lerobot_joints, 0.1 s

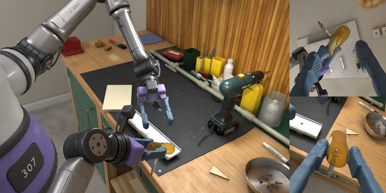R joints 69 18 -74 113 -140 60 35, 471 107 1043, 49 68 -54, 84 -54 9, 31. L joints -35 133 0 120 61 40 26, 457 219 1041, 40 -86 -31, 91 41 4, 55. Torso joints 244. Camera 571 -353 1513, -22 81 -55, 97 26 0
{"right_j1.pos": 69.1, "right_j2.pos": 17.9, "right_j3.pos": -73.6, "right_j4.pos": 113.3, "right_j5.pos": -139.9, "right_j6.pos": 60.3, "right_j7.pos": 34.6, "right_grip.pos": 31, "left_j1.pos": -35.0, "left_j2.pos": 132.5, "left_j3.pos": -0.4, "left_j4.pos": 120.0, "left_j5.pos": 60.8, "left_j6.pos": 40.3, "left_j7.pos": 26.3, "left_grip.pos": 55, "t1.pos": 243.7}

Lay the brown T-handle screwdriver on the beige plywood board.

{"right_j1.pos": 67.8, "right_j2.pos": 18.3, "right_j3.pos": -72.7, "right_j4.pos": 113.8, "right_j5.pos": -140.1, "right_j6.pos": 59.4, "right_j7.pos": 35.9, "right_grip.pos": 21, "left_j1.pos": -34.5, "left_j2.pos": 131.9, "left_j3.pos": -1.7, "left_j4.pos": 121.2, "left_j5.pos": 63.2, "left_j6.pos": 40.6, "left_j7.pos": 38.1, "left_grip.pos": 55, "t1.pos": 243.3}
